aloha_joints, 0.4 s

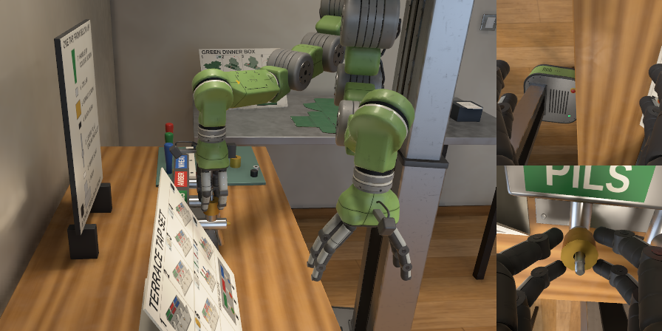R joints -58 44 26 27 139 119 -90, 399 304 143, 0 -1 -100, 29 -96 1, 28, tips 19 -22 146, 18 22 147, -18 22 147, -18 -22 146. L joints 85 -21 85 51 115 154 -143, 115 596 188, 0 0 -100, 99 13 0, 126, tips 18 74 147, 18 -74 147, -18 -74 147, -18 74 147. Torso joints 756. Base. Camera 278 1280 648, 4 -92 -39, -100 -6 4
[1.486, -0.372, 1.487, 0.897, 2.005, 2.687, -2.491, 1.00, 0.018, 0.074, 0.147, 0.018, -0.074, 0.147, -0.018, -0.074, 0.147, -0.018, 0.074, 0.147, -1.006, 0.761, 0.458, 0.465, 2.430, 2.086, -1.568, 0.22, 0.019, -0.022, 0.146, 0.018, 0.022, 0.147, -0.018, 0.022, 0.147, -0.018, -0.022, 0.146, 0.756, 0.000, 0.000, 0.000]

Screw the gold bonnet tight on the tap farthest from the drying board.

[1.486, -0.372, 1.487, 0.897, 2.005, 2.687, -2.491, 1.00, 0.018, 0.074, 0.147, 0.018, -0.074, 0.147, -0.018, -0.074, 0.147, -0.018, 0.074, 0.147, -1.006, 0.759, 0.463, 0.462, 2.430, 2.084, -1.607, 0.18, 0.019, -0.019, 0.146, 0.018, 0.017, 0.147, -0.018, 0.018, 0.147, -0.018, -0.019, 0.146, 0.756, 0.000, 0.000, 0.000]
